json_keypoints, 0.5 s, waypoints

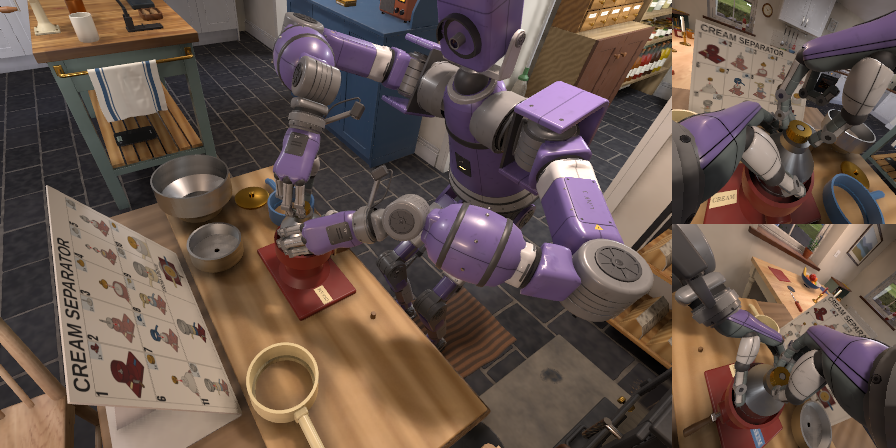R 542 24 215, 1 0 -100, 79 61 1, 27, tips 15 25 124, 24 68 125, 7 68 125, -10 40 66. L 542 31 161, 0 -79 -62, -100 0 -1, 83, tips 16 3 125, 22 -94 126, 4 -96 126, -12 -92 121. Base. Camera 788 495 667, -41 -60 -69, -84 54 4
{"right": {"points": [541.4, 24.5, 335.1, 523.7, 9.9, 215.0, 561.1, 39.0, 215.3], "thumb": [14.7, 25.3, 124.5], "index": [23.8, 67.7, 125.5], "middle": [6.6, 67.7, 125.3], "ring": [-10.2, 40.1, 65.9]}, "left": {"points": [541.7, 125.0, 235.0, 490.5, 30.6, 160.8, 593.4, 30.4, 161.3], "thumb": [15.5, 3.1, 124.8], "index": [21.7, -93.7, 125.8], "middle": [4.0, -95.8, 126.0], "ring": [-12.3, -91.9, 121.2]}, "base": [0.0, 0.0, 0.000]}

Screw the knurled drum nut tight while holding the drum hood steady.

{"right": {"points": [542.7, 24.9, 333.6, 528.6, 22.3, 213.7, 556.3, 28.1, 213.6], "thumb": [17.3, 49.5, 117.5], "index": [21.9, 55.5, 122.6], "middle": [5.5, 55.9, 121.4], "ring": [-10.2, 40.0, 63.0]}, "left": {"points": [541.9, 124.9, 234.2, 498.0, 30.4, 160.3, 585.7, 30.3, 160.4], "thumb": [14.5, -15.0, 126.8], "index": [19.8, -85.9, 126.2], "middle": [4.1, -89.8, 126.3], "ring": [-11.6, -87.3, 121.3]}, "base": [0.0, 0.1, 0.000]}
